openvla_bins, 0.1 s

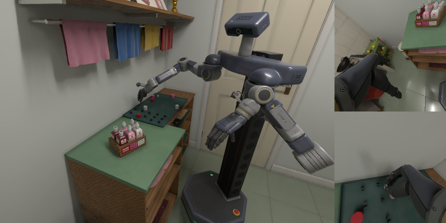R -232 -96 1423, -31 86 41, -43 -51 75, 6, tips 15 37 125, 24 56 125, 7 59 127, -10 42 56, -22 41 51. L 222 125 690, -4 89 45, 96 -9 26, 96, tips 15 12 123, 21 -106 124, 4 -106 125, -13 -107 122, -28 -104 102. Base. Camera 678, 4 -89 -45

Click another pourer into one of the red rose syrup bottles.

126 133 110 128 120 123 0 128 128 128 128 128 128 128 128 128 128 128 128 128 128 128 128 128 128 128 128 128 255 128 128 128 128 128 128 128 128 128 128 128 128 128 128 128 128 128 128
